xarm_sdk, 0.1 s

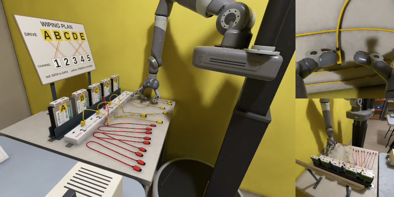R 494 -61 26, 6 1 -100, 98 18 6, 28, tips 0 -25 158, 30 125 157, 0 26 162, -30 124 157. Base. Camera -53 755 454, 52 -76 -39, -80 -59 8
arm.set_servo_cartesian([493.9, -61.4, 25.8, 176.4, -0.1, 100.6])
arm.set_gripper_position(156)
arm.move_thumb(0.0, -25.4, 157.5)
arm.move_index(30.3, 124.6, 157.0)
arm.move_middle(0.0, 25.8, 161.7)
arm.move_ring(-30.3, 124.3, 157.1)
base.move(0.0, 0.0, 0.0)

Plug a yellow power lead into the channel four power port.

arm.set_servo_cartesian([496.0, -58.3, 41.5, 176.6, -0.1, 100.6])
arm.set_gripper_position(168)
arm.move_thumb(0.0, -27.9, 157.7)
arm.move_index(30.3, 125.2, 157.0)
arm.move_middle(0.0, 25.5, 160.3)
arm.move_ring(-30.3, 124.6, 156.8)
